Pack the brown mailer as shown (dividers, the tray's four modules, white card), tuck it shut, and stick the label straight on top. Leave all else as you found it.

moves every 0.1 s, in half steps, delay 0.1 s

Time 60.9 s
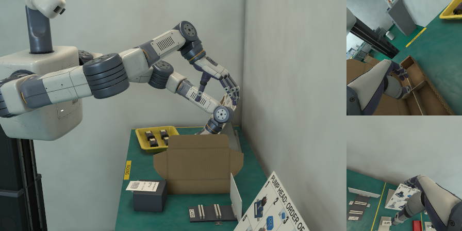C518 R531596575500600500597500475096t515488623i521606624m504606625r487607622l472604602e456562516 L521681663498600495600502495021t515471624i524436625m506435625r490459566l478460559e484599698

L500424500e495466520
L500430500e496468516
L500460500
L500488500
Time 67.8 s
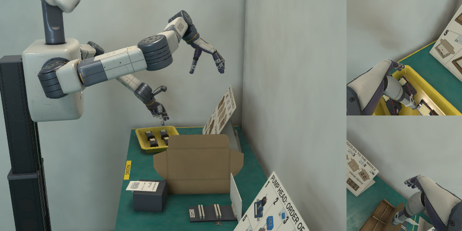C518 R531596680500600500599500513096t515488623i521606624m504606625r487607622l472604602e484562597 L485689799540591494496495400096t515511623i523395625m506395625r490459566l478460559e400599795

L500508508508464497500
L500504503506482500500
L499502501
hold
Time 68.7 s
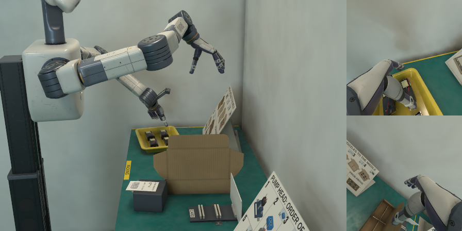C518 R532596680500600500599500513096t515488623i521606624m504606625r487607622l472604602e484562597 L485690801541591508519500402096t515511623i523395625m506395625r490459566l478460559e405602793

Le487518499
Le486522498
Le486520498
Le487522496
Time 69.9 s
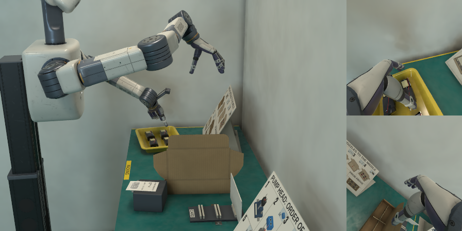C518 R532596680500600500599500513096t515488623i521606624m504606625r487607622l472604602e484563597 L485690801541591508519500402096t515511623i523395625m506395625r490459566l478460559e397613791

L501524499
L501544499
L501550499
L501546499499500499500
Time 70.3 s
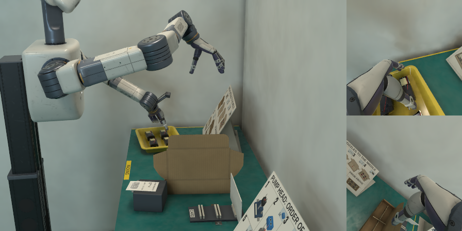C518 R531596680500600500599500513096t515488623i521606624m504606625r487607622l472604602e484562597 L486698801541591508519500402096t515511623i523395625m506395625r490459566l478460559e399617789

L501542499
L500536500
L497522500
hold
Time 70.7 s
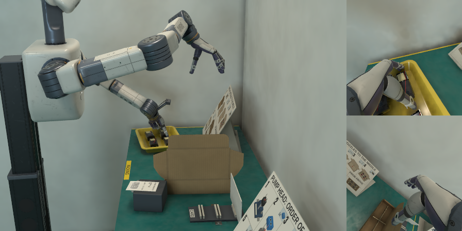C518 R531595680500600500599500513096t515488623i521606624m504606625r487607622l472604602e484562597 L486705801542590508519500402096t515511623i523395625m507396625r490459566l478460559e400621787

hold
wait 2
Lt500493501i500505501m499506500
Lt500487501i500512501m500512500
Lt500487501i500512500m500512500
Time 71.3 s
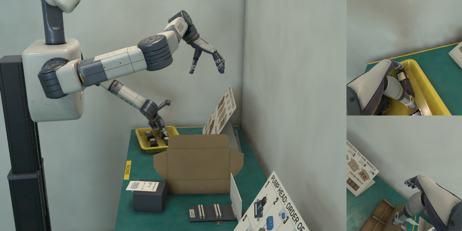C518 R531596680500600500599500513096t515488623i521606624m504606625r487607622l472604602e484563597 L485705801542590508519500402092t515507624i523401626m506401625r490459566l478460559e400621787

Lt500496501i500503500m501500500
Lt500493502i500499501m500502500r500500499
Lt500488502i500503502m499505500r500500497l500500498
Lt501484503i500507502m499509500l501500497
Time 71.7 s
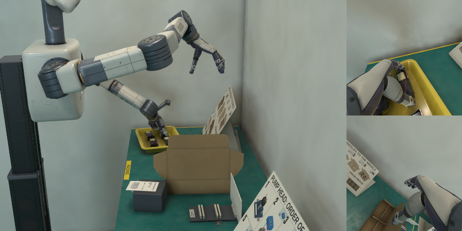C518 R532596680500600500599500513096t515488623i521606624m504606625r487607622l472604602e484563597 L486705801542590508519500402088t515504625i524401626m507401625r490459565l478460559e400621787

Lt501486503i500508502r500500497
Lt501485502i499510501m500511500r500500497l501499498
Ll501500498
Lt500484502i499509501r500500497l500500498
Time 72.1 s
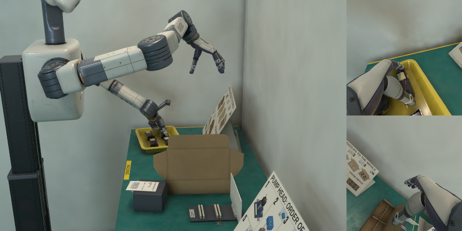C518 R531596680500600500599500513096t515488623i521606624m504606625r487607622l472604602e484562597 L486705801542590508519500402087t515504625i523403626m506402625r490459561l479460555e400621787

Li500508501l500500498
Lr500499497l500500498
hold
Lr500499498l500499498
hold
Lr499499498
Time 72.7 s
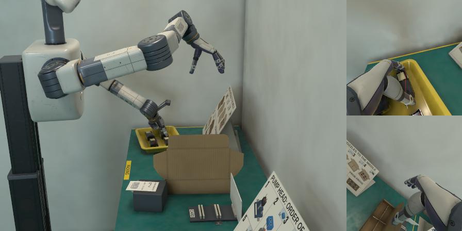C518 R531596680500600500599500513096t515488623i521606624m504606625r487607622l472604602e484562597 L486705801542590508519500402087t515504625i524403626m506402625r491459557l479459552e400621787

L500496500
L501470499
L503444494500502500500
L510440468501512501500
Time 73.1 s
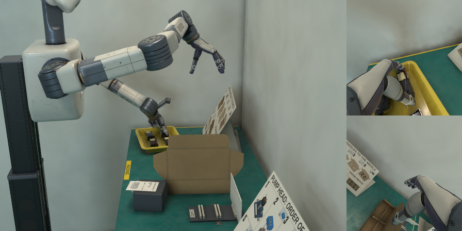C518 R532596680500600500599500513096t515488623i521606624m504606625r487607622l472604602e484562597 L486699800542590507518500402087t515504625i524403626m506402625r490458556l478459552e399618789

L522448438504522501500
L531456414507530501500
L535460401507534501500
L536464397506536500500
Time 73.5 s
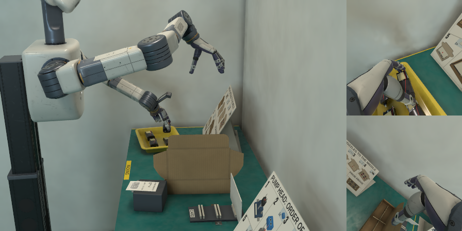C518 R532596680500600500599500513096t515488623i521606624m504606625r487607622l472604602e484562597 L492689783542591503497504400087t515504625i524403626m506402625r490458556l478459552e400618789

L534466395507536498500e526512489
L533470397507536498500e531512488
L534474395507536498500e535518483
L537478395506536497500e536522479
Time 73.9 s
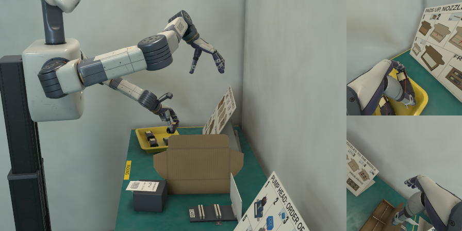C518 R531595680500600500599500513096t515488623i521606624m504606625r487607622l472604602e484562597 L499682760543590496470510405087t515504625i524403626m506402625r490458556l478459552e407621786

L539484394506536497500e539524476
L536490394506536497500e540526472
L536494391506536497500e543526469
L536496391507536495500e544526464
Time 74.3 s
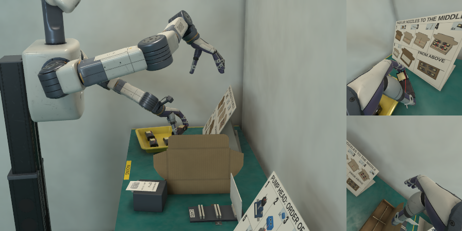C518 R531596680500600500599500513096t515488623i521606624m504606625r487607622l472604602e484562597 L508679736542590488446515417087t515504625i524403626m506402625r490458556l478459552e416627779

L536498394505536494500e545522463
L537502392504536496500t499485501r500499500l500499499e545522460
L537502392504536496500e545520457
L536502394503536494500e545516457
